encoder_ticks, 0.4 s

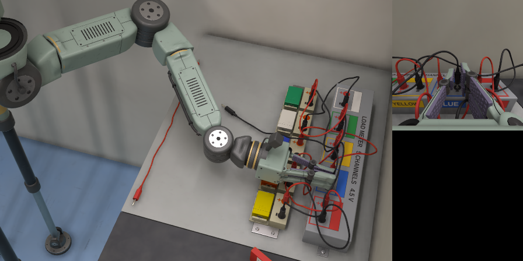R joints -40 87 107 107 15 -50 74, 913 -186 94, 94 -32 -7, -32 -95 0, 12. Torso joints 619. Base. Camera 621 -873 1084, 1 64 -77, 100 -2 -1
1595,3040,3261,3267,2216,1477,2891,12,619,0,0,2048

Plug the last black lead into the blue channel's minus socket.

1596,3027,3267,3260,2234,1478,2887,6,619,0,0,2048
